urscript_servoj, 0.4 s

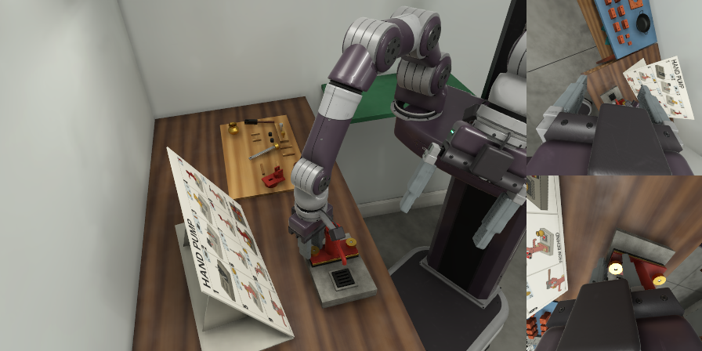R joints -7 37 30 78 0 34 93, 495 -138 64, 0 0 -100, -100 -6 0, 29. L joints -6 11 -6 104 0 41 36, 518 142 402, 51 -5 -86, 42 -86 30, 94. Torso joints 693. Base. Camera 909 292 815, -43 -62 -66, -77 63 -8
servoj([-0.1170, 0.6428, 0.5322, 1.3686, 0.0004, 0.5934, 1.6301]) # right
rq_move(175) # right
servoj([-0.1036, 0.1854, -0.1019, 1.8070, -0.0014, 0.7169, 0.6239]) # left
rq_move(0) # left
set_torso([0.693])
set_base([0.000, 0.000, 0.0000])

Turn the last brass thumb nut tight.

servoj([-0.1180, 0.6536, 0.5251, 1.3553, 0.0015, 0.6049, 1.2250]) # right
rq_move(151) # right
set_base([0.000, 0.000, 0.0003])
